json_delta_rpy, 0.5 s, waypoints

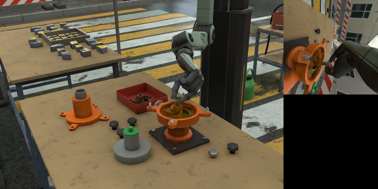R 623 229 951, 83 -3 -56, 5 100 2, 10, tips 20 35 148, 21 76 150, 8 53 78, -13 50 70. Base. Camera 1483 853 1440, -66 -62 -41, -67 74 -5

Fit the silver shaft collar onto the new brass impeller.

{"arm": {"position": {"x": -0.3, "y": 0.2, "z": -12.8}, "rotation": {"roll": 0.1, "pitch": 0.2, "yaw": -0.1}, "grip": 0.00, "thumb": {"thumb_x": 0.1, "thumb_y": 4.3, "thumb_z": -1.2}, "index": {"index_x": 0.2, "index_y": -4.5, "index_z": -1.2}, "middle": {"middle_x": -0.1, "middle_y": 0.1, "middle_z": -0.4}, "ring": {"ring_x": 0.0, "ring_y": 0.5, "ring_z": -0.3}}, "base": {"forward": -0.1, "left": 0.0, "turn_left": 0.0}}
